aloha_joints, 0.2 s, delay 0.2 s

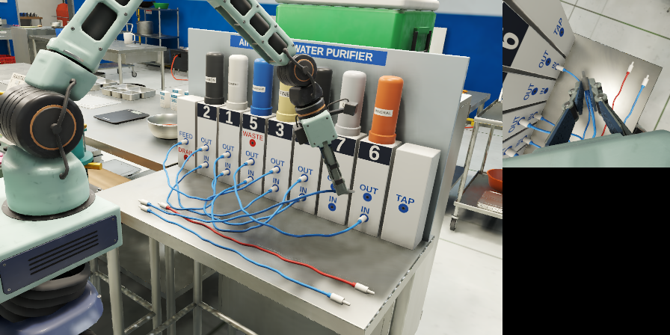R joints 6 34 -26 103 7 23 21, 547 -309 180, 26 -34 -90, -79 -62 1, 13. Torso joints 440. Base. Camera -316 -682 563, 76 55 -36, 60 -80 5
[0.107, 0.596, -0.446, 1.790, 0.116, 0.405, 0.371, 0.10, 0.440, 0.000, 0.000, 0.000]

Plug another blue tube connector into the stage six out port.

[0.389, 0.592, -0.163, 1.731, 0.129, 0.388, -0.022, 0.00, 0.440, 0.000, 0.000, 0.000]
